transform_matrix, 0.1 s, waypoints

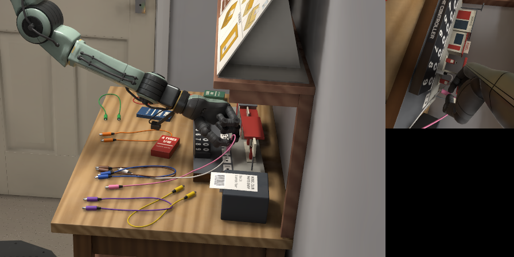R 716 -223 87, 52 -72 -47, 81 59 0, 0, tips 22 42 128, 25 65 130, 9 53 78, -14 51 69. Camera 402 -1720 866, 12 89 -44, 99 -11 5
matrix: -0.274 0.809 0.520 0.716 0.378 0.587 -0.716 -0.223 -0.884 0.001 -0.467 0.087; gripper: 0.000; thumb: 0.022 0.042 0.128; index: 0.025 0.065 0.130; middle: 0.009 0.053 0.078; ring: -0.014 0.051 0.069

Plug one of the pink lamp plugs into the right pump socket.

matrix: -0.282 0.804 0.523 0.710 0.380 0.594 -0.709 -0.223 -0.881 -0.001 -0.473 0.091; thumb: 0.022 0.044 0.127; index: 0.026 0.061 0.128; middle: 0.009 0.053 0.079
